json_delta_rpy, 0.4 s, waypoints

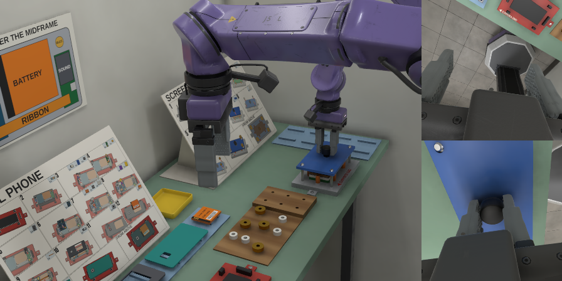R 362 -400 86, 1 0 -100, -95 32 0, 29. L 518 277 395, 0 0 -100, 0 -100 0, 94. Base. Camera 328 1031 803, 22 -88 -43, -97 -21 -7

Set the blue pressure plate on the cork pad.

{"right": {"position": {"x": 0.9, "y": -0.5, "z": -6.1}, "rotation": {"roll": -0.1, "pitch": 0.0, "yaw": 0.0}, "grip": 0.21}, "left": {"position": {"x": 0.0, "y": 0.2, "z": -0.2}}}
